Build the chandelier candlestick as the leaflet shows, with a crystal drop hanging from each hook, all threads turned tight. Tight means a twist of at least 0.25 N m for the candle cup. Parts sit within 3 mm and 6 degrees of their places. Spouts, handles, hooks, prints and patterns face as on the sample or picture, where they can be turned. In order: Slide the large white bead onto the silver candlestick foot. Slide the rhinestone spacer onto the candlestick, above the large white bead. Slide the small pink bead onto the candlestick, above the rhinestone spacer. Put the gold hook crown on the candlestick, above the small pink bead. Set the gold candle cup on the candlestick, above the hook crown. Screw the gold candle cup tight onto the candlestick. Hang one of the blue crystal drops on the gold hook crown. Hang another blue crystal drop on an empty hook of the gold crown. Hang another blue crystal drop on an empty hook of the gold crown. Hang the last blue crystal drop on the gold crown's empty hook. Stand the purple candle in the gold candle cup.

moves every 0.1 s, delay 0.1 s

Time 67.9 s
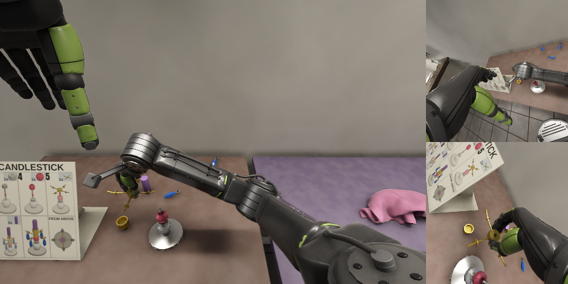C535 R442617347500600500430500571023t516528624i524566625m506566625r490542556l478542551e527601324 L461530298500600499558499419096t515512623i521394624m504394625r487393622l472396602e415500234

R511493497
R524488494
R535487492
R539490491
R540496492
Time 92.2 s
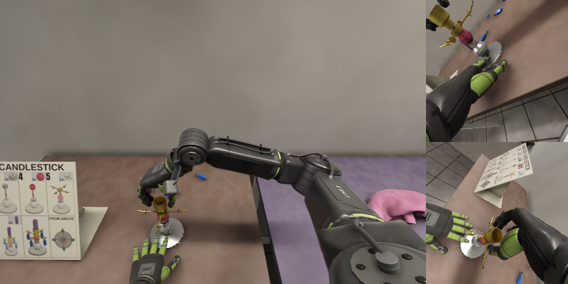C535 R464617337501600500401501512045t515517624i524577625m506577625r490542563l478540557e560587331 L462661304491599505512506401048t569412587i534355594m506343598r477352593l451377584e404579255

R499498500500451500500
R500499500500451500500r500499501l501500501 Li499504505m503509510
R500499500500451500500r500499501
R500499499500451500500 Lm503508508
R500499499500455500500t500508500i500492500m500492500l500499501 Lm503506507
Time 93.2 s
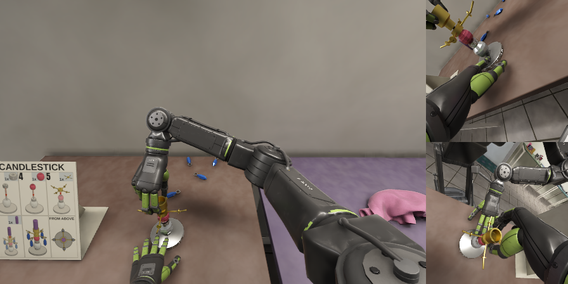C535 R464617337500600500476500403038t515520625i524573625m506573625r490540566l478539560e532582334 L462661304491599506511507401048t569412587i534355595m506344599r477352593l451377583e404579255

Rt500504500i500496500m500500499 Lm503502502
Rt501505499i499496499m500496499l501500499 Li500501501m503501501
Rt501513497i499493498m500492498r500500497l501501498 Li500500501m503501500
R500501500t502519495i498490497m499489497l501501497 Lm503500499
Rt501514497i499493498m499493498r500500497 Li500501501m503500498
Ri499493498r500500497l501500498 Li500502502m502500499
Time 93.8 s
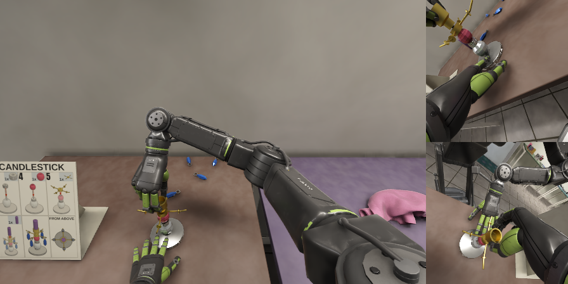C535 R464617337500600500476500403028t515525624i524568625m506569625r490540564l479539558e532583334 L462662303491600505512506401050t569412587i534353592m506342596r477352593l451377583e404579255

Rt501516496i499492498m500492497l501500498 Lm502500499
Rt501518495i499490498m500491497r500500497l500500498 Li500503504m502500499
R500500500t501519494i499490497r500500497l500500498 Li500504505
R500500500500514500500l500500498 Li500504506m502500499
R500501500500533500500r500501497l500501498e531505501 Li500505507
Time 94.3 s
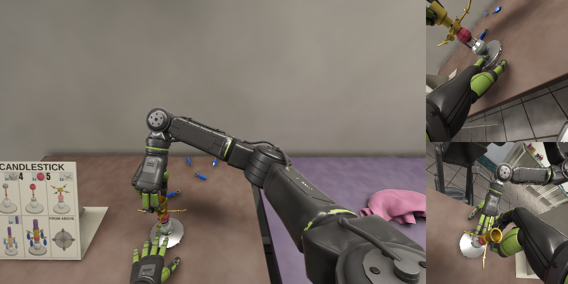C535 R464617337500600500474500403027t515525624i524568625m506568625r490540559l479540554e532583334 L462662303492600504512505401051t569412587i534352590m506340593r477352593l451377583e404579255

R500500500500545500500l500501498 Li500506508m502500499
R500500500500549500500
R500501500500549501500 Li500506509m502500499
R500501500500549501500r500501499l500501499 Li500507509m502500498
R500500500500548501500
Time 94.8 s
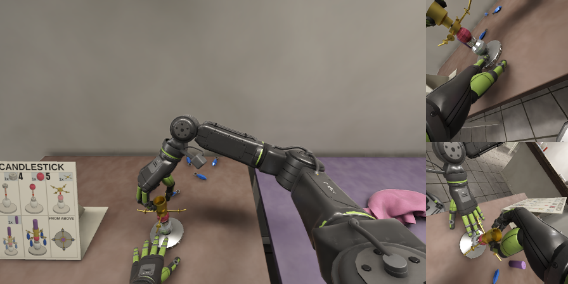C535 R464617337501600500411501455027t514526624i525568625m506568625r490541557l478541552e551585333 L462662303492600504512505401051t569412587i534352590m506340593r477352593l451377583e404579255

R499501500500548501500 Li500505507
R499501499500549500500r499502499 Lm502499497
R499501499500548500500 Lm502499496
R499501499500549500500 Li500506507
R499501499500549500500 Lm502499496
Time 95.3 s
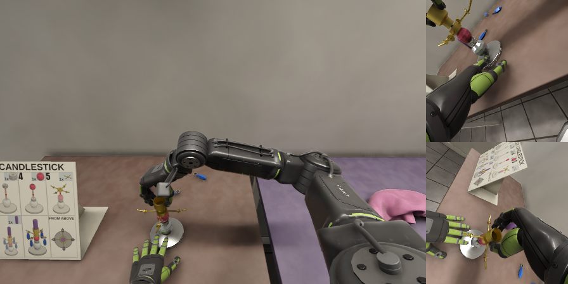C535 R464617337500600500409500540027t514525624i525567625m506568625r490543556l478542551e560586331 L462662303492600504512505401051t569412587i534352591m506340593r477352593l451377583e404579255

R499501499500549500500 Li500508509
R499501499500548500500t503517496i498491498 Li500509510m502499496
R499500499500532499500t502508499i499496500m500496499 L499504497i500509511
R500500499500511499500t501500500i500501500m500501500 Li500509511
R501500498500494499500t501498500i500503500m500503500 Li500510512
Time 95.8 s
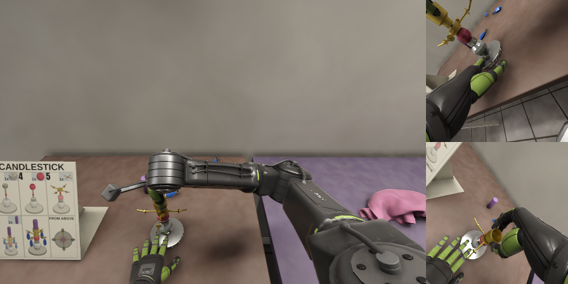C535 R464617337499600500459500591028t513524624i524567625m505568625r489543556l478542551e545592331 L462662303492600504512505401051t569412587i534352591m506340592r477352593l451377583e404579255

R501499498500485499500t501496500i500505500m500505500e514493502
R501499498500473499500t501493500i500508500m500508500r500499502l500499501
R501499499500460500500t501494500m501507500r500498506l500499503 Li500510512m501499496
R501500500500453500500i499505500m501504500r500498504
R501499501500451500500r500498507l501498506 Li500511512
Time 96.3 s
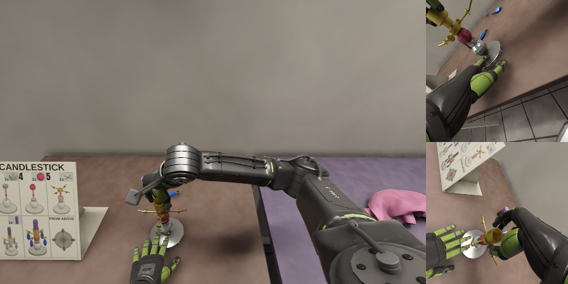C535 R464617337501600500421501562044t514518624i525576625m506577625r490542559l478541553e554589331 L462662303492600504511505401051t569412587i534353591m506340593r477352593l451377583e404579255

R500498501500451500500l501499503 Li500511513m501498496
R500498501500450501500r500499505l500500503 Lm500498496
R500499501500451501500l501500502
R499499501500451500500
R499499500500451500500l501500501 Li501511513m500498495
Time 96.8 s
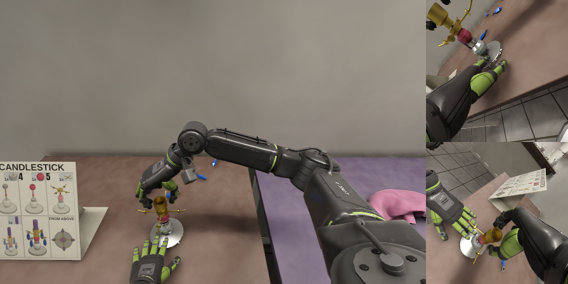C535 R464617337500600500403500476045t514517624i523577625m506577625r490540566l478539558e559585332 L462662303492600504511505401051t569412587i534353592m506340593r477352593l451377583e404579254

R499499499500451500500l500500501 Li501512513m500498495
R500499499501451500500 Lm500498495
R500499499501450500500t501502500i500498500m500498500 Li501511512m500502502
R500499499500460500500t501511500i500489500m500488500 Li501512512m499503504
R499498498500472500500i500489500 Lm499503504
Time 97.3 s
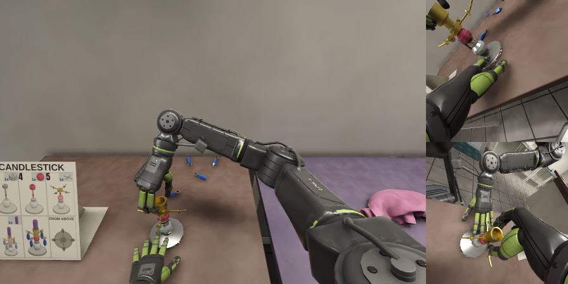C535 R464617338500600500451500413045t515517624i523577625m506577625r490540566l478539559e540583334 L462662303492600504511505401050t569412587i534354593m506340593r477352593l451377583e404579254

R500499498501484499500t500504500i500499500m500499500 Lm499502503
Rt500507498i499498499m500499498r500501498l501500498
Rt501515496i499494498m500496497r500500497 Li500511512m499502502
Rt501517495i499491498m499492497l501500497
Rt502518495i499489497m499490497r500500497 Li500510512
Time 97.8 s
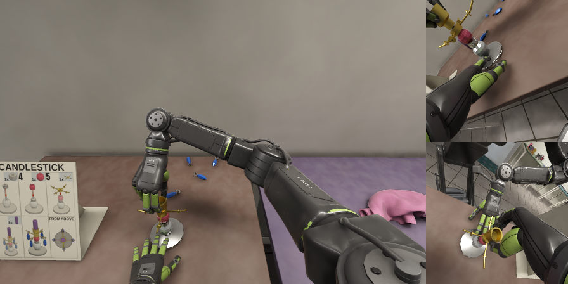C535 R464617337500600500477500403029t515526623i523571625m506570624r490540564l479539558e532582334 L462661303492600505511505401049t569412587i534355594m506342596r477352593l451377583e404579254

Rr500500497l501500498 Li501510511m500502502
Ri499489498l500500498 Lm500502502
R500498498r500500497l500500498 Li501508508m500502502
Rl500500498 Lm500502500
Lm500501499
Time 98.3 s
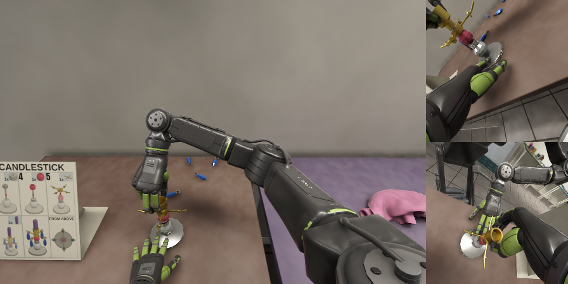C535 R464617337500600500476500403028t515526623i523569625m506569624r490540560l479539554e532582334 L462661304492600505511506401047t569412587i534356596m506343598r477352593l451377583e404578254

Rr500501497l500501498 Li501506506m500500498
Li501505505m500500499
R500498498500506500500
R499499498500524501500 Li502505504m500499500
R499499499500540501500t503519495m500492498r500501499l500501499e537506500 Li502504503
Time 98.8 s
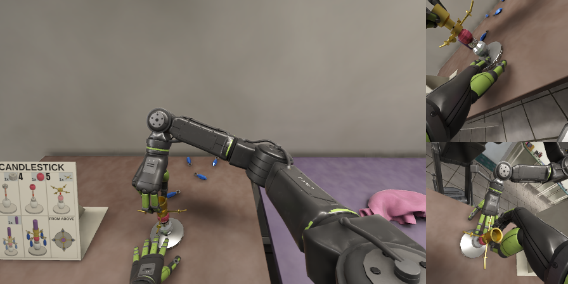C535 R464617337501600500469500405028t515526624i523569625m506568624r490541557l478540552e533582334 L462661303492600505511506401048t569412587i534355595m505343595r477352593l451377583e404579254

R500499499500548501500 Li502503502m500500502
R500499499500548501500 Li502502501m500502504
R500499499499548501500t502519495r500502499 Li502502501m500503505
R499499499499549500500 Li502502501m500504506
R499500499499549500500 Li502501500
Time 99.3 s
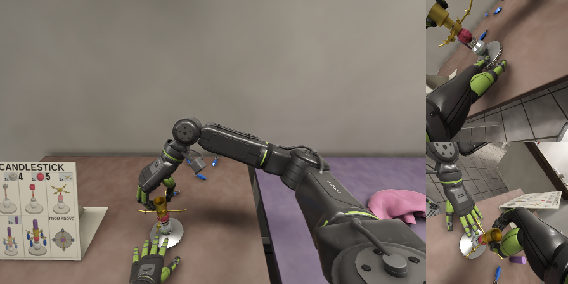C535 R464617337500600500407500462028t515526624i523569625m506569625r490542556l478541551e554585333 L462662303492600504511505401050t569412587i534353592m505341595r477352593l451377583e404579254

R499500498500548501500 Li502501499
R499500498500548501500 Li502500499m501505506
R499500498499548500500 Li503500498m501505507
R498500498499549500500 Li503500498m501506508
R498500499500549500500 Li503499497m501507509
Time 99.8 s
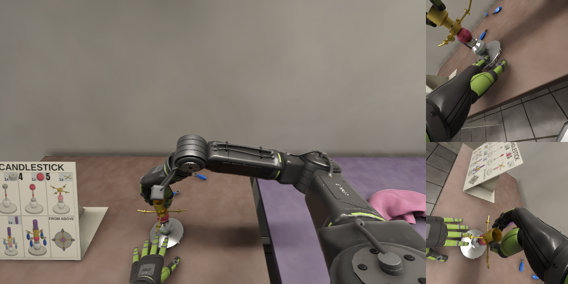C535 R464617337500600500412500548028t514526624i523569625m506569625r490543556l478541551e560586331 L462662303492600504511505401051t569412587i535352591m505340594r477352593l451377583e404579254

R499500499500549500500 Lm501508510
R499499499500542499500t502513497i499494498m500495498e462509501 Li502499497
R499499498500522499500t501503500i500499500m500499500 Li502499496m501509511
R500499498500502499500t500498500i500502500m500501500 Li502499496m500510512
R501498498500489499500t501496500i500504500m500503500 Li502498496
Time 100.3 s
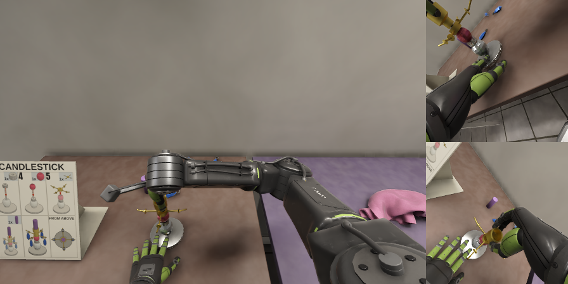C535 R464617337499600500458499591030t513525624i523570625m506570625r490543556l478541551e546590332 L462662303492600504511505401051t569412587i535352590m506340594r477352593l451377583e404579255

R501499498500479499500t501493500i500506500m500506500r500499501l500500501 Lm500511513
R500499499500466499500t501493500i500506500m500507500r500498504l500500503 Li501498495
R501500500500456499500i500504500m501506500l500499503 Lm501511514
R501500501500452500500m501502500r500498506l501498506 Lm501512515
R501499501500451500500r500500504l501499503 Li500498496
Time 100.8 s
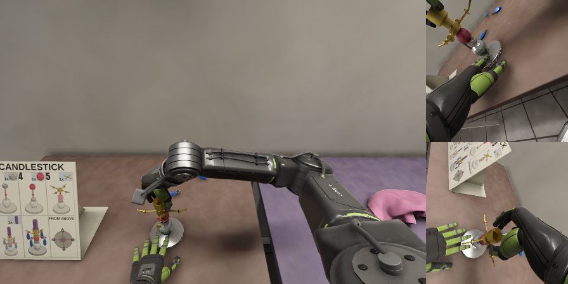C535 R464617336501600500421501562044t514518624i523577625m506577625r490541559l478541553e556587331 L462662303491600504511505401051t569412587i536351589m505341594r477352593l451377583e404579255

R500499501500452500500m500499500r500500503l500500503 Li500498496m501513516
R499499501500452500500r500500502l500500502 Li499501501m502514516
R499499501499452500500r500500502 Li499502503
R500499501500451500500r500500502 Li499501501
R500499500500451500500r500500502l501500501 Lm502514515
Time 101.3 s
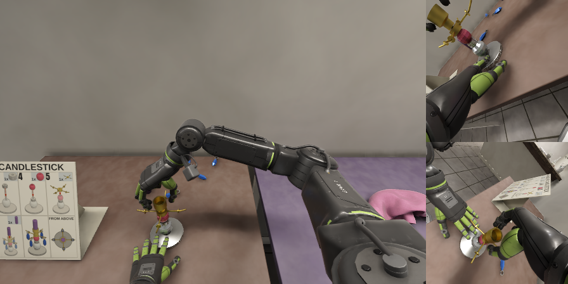C535 R464617337501600500405501468045t514517624i523577625m506577625r490541564l478540558e557583332 L462661304491599504511505401050t569412587i535353591m505342596r477352593l451377583e404578255

R499499499500450500500 Li499499499
R499499499500450500500 Lm503514515
R500499499501454500500t501508501i500492500m500492500 Li499500500
R500499498501465500500t501511501i500488500m500488500 Li498502502
R500498497500478500500t501503500i500499500m500499500 Li499503503
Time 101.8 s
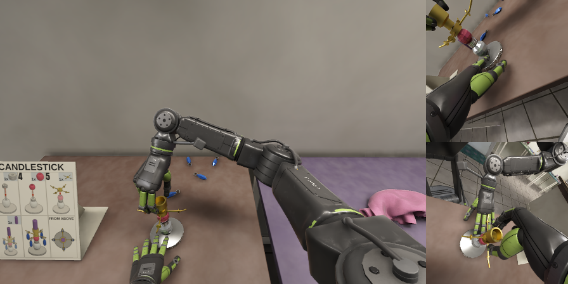C535 R464617337500600500464500407038t515520624i523573625m506573625r490541566l479540559e538582334 L462661303491599505511506401050t569412587i535352591m506342597r477352593l451377583e404578254

R500499498500490500500t501509498i500496499m500496498r500500498l500500499
Rt501516495i499494498m500494497r500500497l500500497 Li499503504m502514516
Rt501521494i499490498m500490497 Li500502503
Rt501518495i499493498r500500497
R499499498500506499500t501513497i500494499m500493498r500500497l501501498e505497501 Li500502503
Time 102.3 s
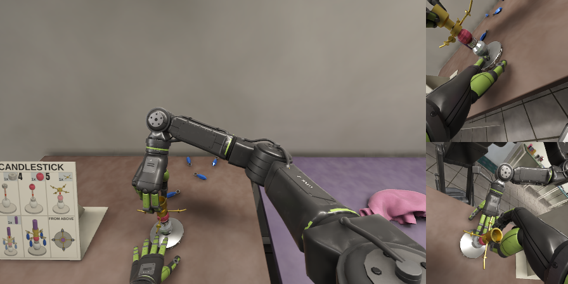C535 R464617337500600500477499403028t516526624i523568625m506570624r490541563l479540557e532581334 L462661303491599505511506401049t569412587i534354592m506343597r477352593l451377583e404578254

R499499499500524500500l501501498 Li500503504m502515516
R499499499501541500500t501515496r500500497l500501498
R500499499500548500500t500514497i499495499l500500498
R500500499500548501500r499500497l500500498
R499500499500549501500l500500498 Lm502514515
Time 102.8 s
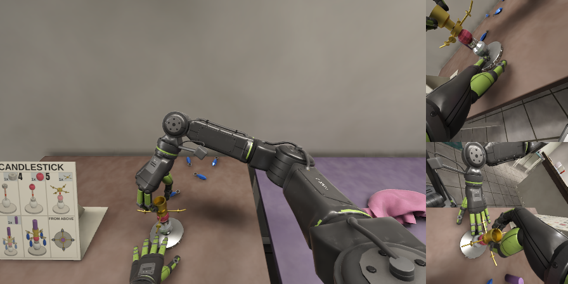C535 R464617337501600500427500432028t515526624i524568625m507569625r491541559l479541554e545583334 L462661304491599505512506401049t569412587i534354593m506343598r477352593l451377583e404578255

R499500499500549501500t501514497r500501498l500501498 Li501502503
R499500499499548501500t502516496i499494499m499492498
R499500499499548500500t502518495i499493498m499491497l500501499
R499500499499548500500t502520494i499492498m499490497r499501499
R499500499500549500500 Lm502514514
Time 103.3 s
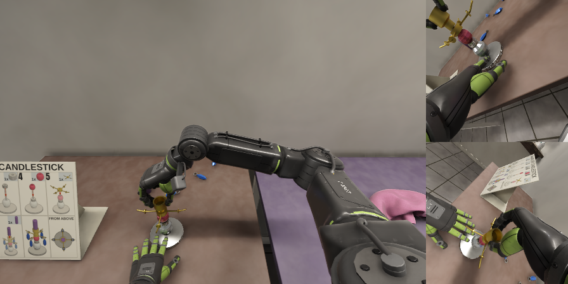C535 R464617337501600500401501514028t516526624i524568625m506569625r490541557l478542551e560583332 L462661304491599505512506401049t569412587i534354593m506343598r477352593l451377583e404578255

R499500499500549500500r499501499
R499500499500549500500r500501499
R499500499500550500500e463510502
R499500499500542500500t501513497i499495499m500494498
Rt500503500i500499500m500498500 Lm502514515
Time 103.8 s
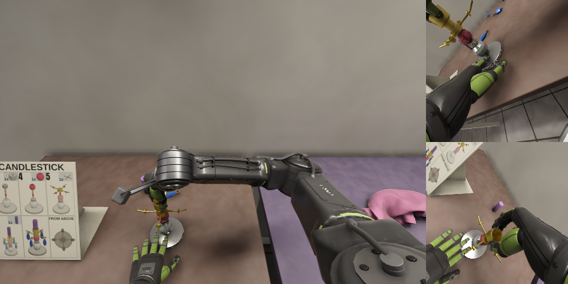C535 R464617337499600500449500586028t515526624i524568625m506569625r490543556l478542551e550588332 L462661304491599505511506401049t569412587i534354593m506343597r477352593l451377583e404578255

R500499498500501499500t500498500i500502500m500501500r500499500
R501499498500489499500t501496500i500504500m500503500
R501499499500480499500t501493500i500507500m500506500r500499501l500500501 Li501502502
R501500499500467499500t500493500i500507500m500507500r500499502l500498504
R501499500500456500500i500504500m500504500r500499506l500499503
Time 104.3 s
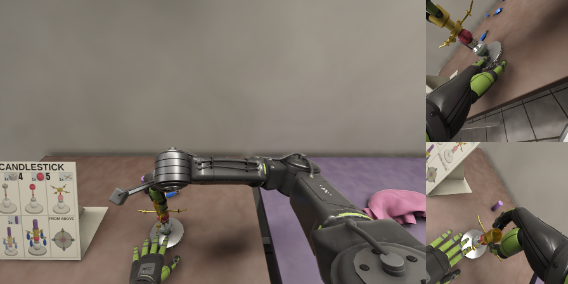C535 R464617336500600500440500580039t515521624i524574625m506574625r490541556l478542551e550588332 L462661304491599505511506401049t569412587i534354593m506343597r477352593l451377583e404578255

R501499500500451500500r500499504l501498505
R500499501500451500500l500500503
R499499501500452500500r500500505l500500503
R499498501500453501500l500500502
R499498501500452501500
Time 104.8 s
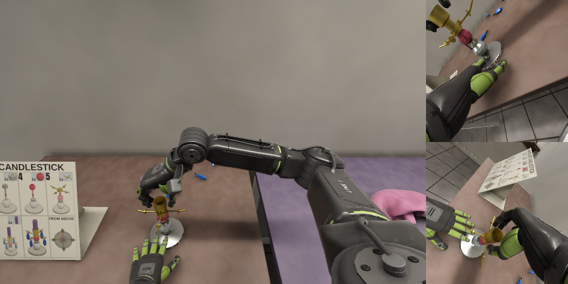C535 R464618337501600500400501504045t515517624i524577625m506577625r490540563l478540557e561583332 L462661304491599505512506401049t569412587i534354593m506343597r477352593l451377583e404578255

R500499501500451500500r500500502 Li500502503m501514516
R500499500500451500500l501500501
R499499499500451500500
R499499499500450500500
R499499499501454500500t500507500i500493500m500493500l500499501
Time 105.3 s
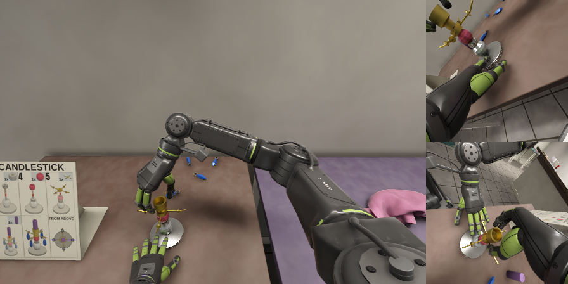C535 R464617337500600500435500424045t515517624i524577625m506577625r490540566l479540559e547583334 L462661304491599505511506401049t569412587i534354593m506343598r477352593l451377583e404579255

R499499499501465500500t500511500i500489500m500488500 Lm502514515
R500499498501477499500t500504500i500495500m500495500 Li501502503
R501499498500488499500t500505499i499498499m500499499r500500499l500500499
Rt501512497i499496498m500498498r500500497l501500497
Rt502520495i499492498m500493497 Li501501501
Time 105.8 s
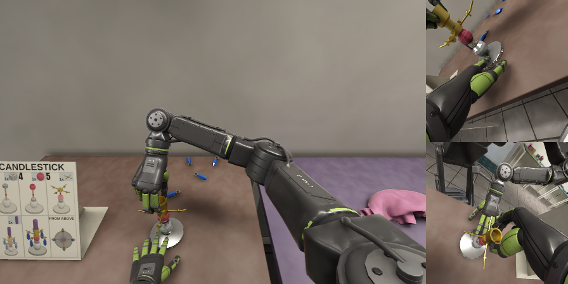C535 R464617337500600499477499403031t515524624i524570625m506570625r490540566l478539559e533580335 L462661304491599505511506401048t569412587i534354594m506343598r477352593l451377583e404579255

Rr500500497l501501497 Lm501514514
R499499499501505500500t502519495i499490498m500491498r500500497l501501497
R499499498501522500500r500500497e521500502 Li501500499m501513514
R500499499500540500500r500500497l500500498 Lm501513514
R500500499500547501500r500500497l500500498 Li501500499
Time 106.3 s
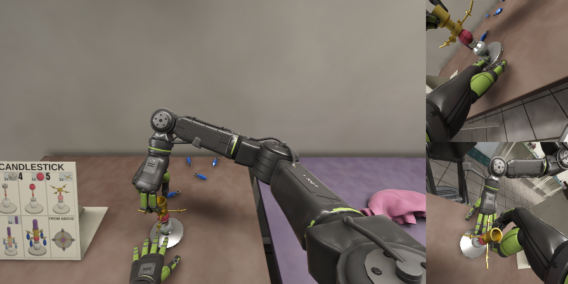C535 R464617337501600500457501410028t515526624i524568625m506569624r490540561l479540555e536580335 L462661304491599505511506401048t569412587i534354594m506343598r477352593l451377583e404578254

R500500499500549501500 Li501499498
R499500499500549501500r500501497l500501498
R499500499499549501500 Li501499497
R499500499499547501500 Li502499497
R499500499500546500500 Li502498496
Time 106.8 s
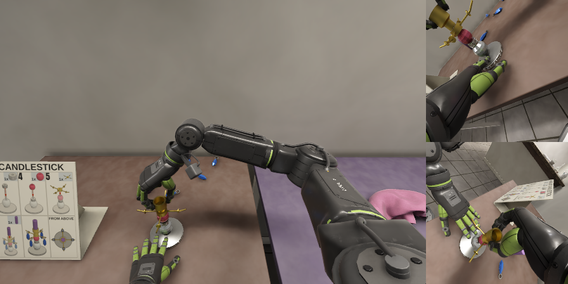C535 R464617337500600500402500478028t515526624i524568625m506569625r490541557l479541552e557582333 L462661304491599505511506401049t569412587i534354593m505343597r477352593l451377583e404578255

R499500499500546500500r499501499l500501499 Li502498495
R499500499499546500500 Li502497494
R499500499499547500500 Li502497494
R499500499500548500500r500502499 Li501497493m502514515
R499500499500549500500 Li501497493
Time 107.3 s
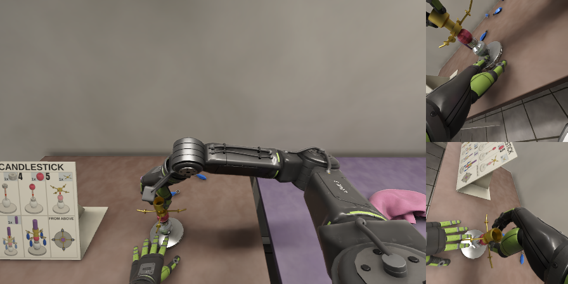C535 R464617337500600500419500559028t515526624i524568625m506569625r490542556l478542551e559584332 L462661304491599504511506401050t569412587i536352591m505342597r477352593l451377583e404578255

R499500499500547500500t502516496i499493499m500493498e460510501 Li499500499
R499500498500529499500t501506499i499497500m500497499r500499500 Li499502503
R500499498501507499500t500499500i500501500m500501500
R501499498500491499500t501497500i500503500m500503500 Li499499499m502515516
R501499498500483499500t501495500i500505500m500504500
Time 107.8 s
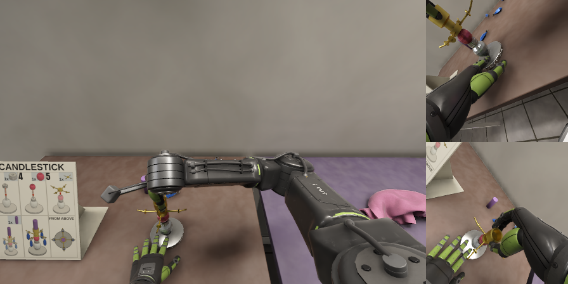C535 R464617337499600501456499590030t514525624i524570625m506570625r490542556l478542551e546588332 L462661304491599505511506401049t569412587i535353592m505343597r477352593l451377583e404578255

R500499499500470499500t500492500i500507500m500507500r500499504l500499501 Li499500499
R500499499500458499500t500494500m500507500l501498505 Li499501502
R501499501500453500500i500503500m500504500r500499508l500498504
R501499501500452500500m500500501l501498504
R500499502500452500500m500498500l500499504 Li500502502
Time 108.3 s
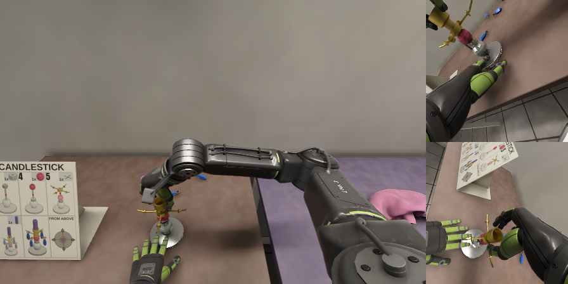C535 R464618336501600500410501543045t515517624i524577625m506578625r490540562l478540555e559584332 L462661304491599505511506401049t569412587i534353592m505343597r477352593l451377583e404578255

R499499501499453501500r500500502l501500504 Lm503515516
R499499501499453501500r500500502 Li501501501
R499498501500452500500 Li501499499m503515516
R499498500501451500500l500500501
R500499499501450500500
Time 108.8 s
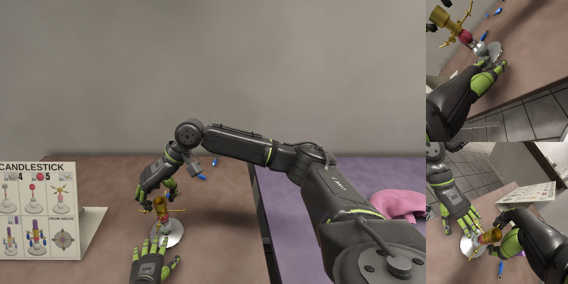C535 R464617337501600500409500458045t515517624i524577625m506576625r490540566l479539559e557581333 L462661304491599505511506401049t569412587i534353593m506343598r477352593l451377583e404578255

R500499499500450500500 Li500501500
R500499500500452500500t500503500i500497500m500497500 Li500501501
R500499499501461500500t500505500i500494500m500494500 Li500502501
R499499498501473500500t501507500i499497500m500497500r500500499l500500499e474492501 Li500501500
R500499498500485499500t500506500i500495500m500495500r500499500l500499500 Li500501500
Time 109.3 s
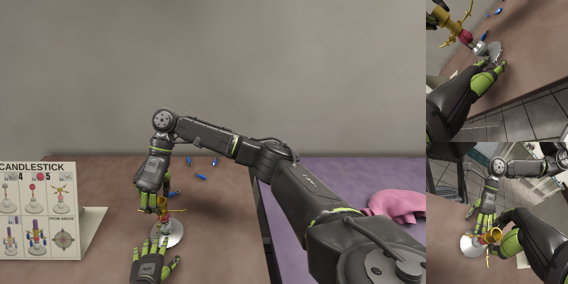C535 R464617337499600500468500405038t515520624i524573625m506573625r490540566l479539560e537580335 L462661304491599505511506401049t569412587i534354593m506343598r477352593l451377583e404578254

Rt500503500i500495500m500495500r500499500l501500500 Li500500499
R500499499t500503500r500500501l500500501 Li500500498
Rt501500500i500499500m500499500 Li500499496
R500499499501502500500t501509498i499497499m500497498r500501498l500500499 Li501498495
R500500500501516500500t501517496i499493498m500493497r500500497l501500497 Li501498495m502514516
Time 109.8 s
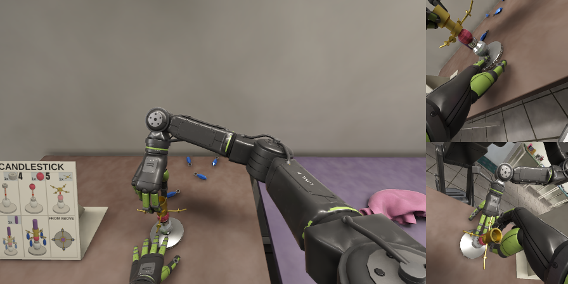C535 R464617337500600500476500403032t515523624i524570626m506570626r490540566l479539560e533579335 L462661304491599505512506401049t569412587i534353592m506343598r477352593l451377583e404578255

R500500500500535500500t502521494i499490497m500490496 Li500500499
R500500499500546501500m500491497r500500497l501500497 Li499503505
R500500499500548501500i498490498m500490497r500500497l501500497 Li499503506
R500500499500548501500r500500497e541499496
R499500499500549501500r500500497l500500498 Li500502503
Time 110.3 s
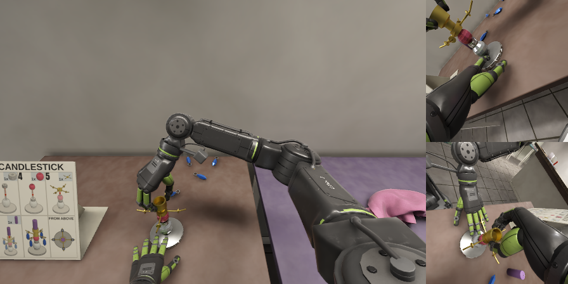C535 R464617337500600500420501440028t515526624i524569625m507569625r490540562l480539555e548582334 L462661304491599505512506401049t569412587i534354593m505343598r477352593l451377583e404578255

R499500499499548501500r500500497l500500498 Li500500501m502514515
R499500499499547500500
R499500499499546500500t501520495m499490497r500501498l500501498 Lm502514514
R499500498500546500500 Lm503514514
R499500498500547500500
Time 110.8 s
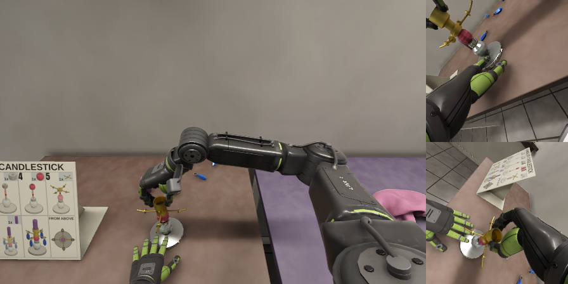C535 R464617337500600500403500522028t515525624i524568625m506569625r491540558l479540553e561580333 L462661304491599505511506401049t569412587i534354593m505343597r477352593l451377583e404578255

R499500499500549500500r499501499l500501499
R499500499500549500500
R499500499500549500500t503519495
R499500499500535500500t501509498i500496499m500495499 Lm503514516
R500500499500512499500t500499500i500501500m500501500r501500501l500499500
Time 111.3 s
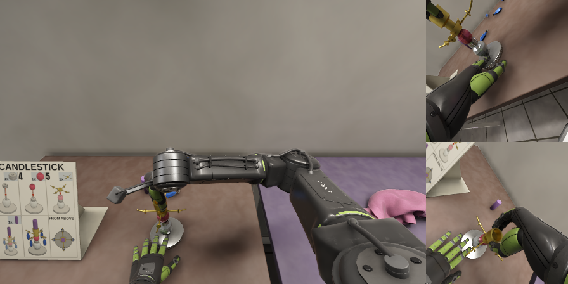C535 R464617337499600500454500589028t514526624i523568625m506569625r490541557l478541552e549586333 L462661304491599505511506401049t569412587i535353592m506343597r477352593l451377583e404578255

R501499498500495499500t500498500i500503500m500502500
R501499498500486499500t501496500i500504500m500504500 Lm502515516
R501499499500474500500t501492500i500507500m500507500r500500502l500500502
R500499499500461500500t501493500i500506500m500507500l501499505e532488499
R501499500500453500500i500504500m500503500r499499506
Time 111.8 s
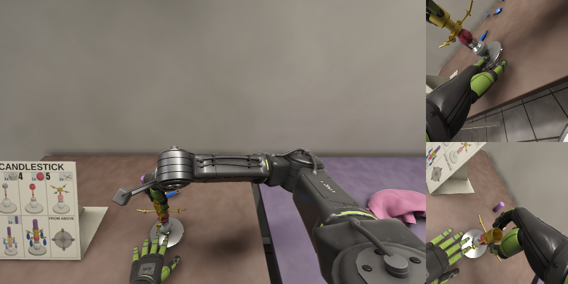C535 R464617336500600500434500576041t514520624i524575625m506575625r491541559l478540553e551585333 L462661304491599505511506401049t569412587i535353593m506343597r477352593l451377583e404578255

R500499501500451500500i500501500 Li499502502
R500499502500452500500r500499504l500500502
R499498501500453501500r500500502l500500502
R499498501500453501500r500500502 Lm503515515
R499498501500453500500l500500502
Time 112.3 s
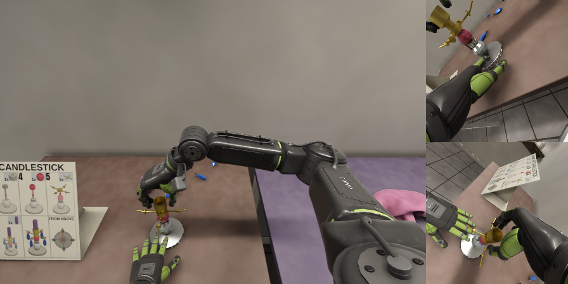C535 R464618337501600500400501497046t515517624i524577625m506577625r490540565l479539558e561580333 L462661304491599505511506401049t569412587i534354593m505343598r477352593l451377583e404579255

R499499501500451500500 Li500502503
R499499499500450500500
R499499499500450500500
R500499499501450500500
R500499499501457500500t500512500i500488500m500488500 Li499501502
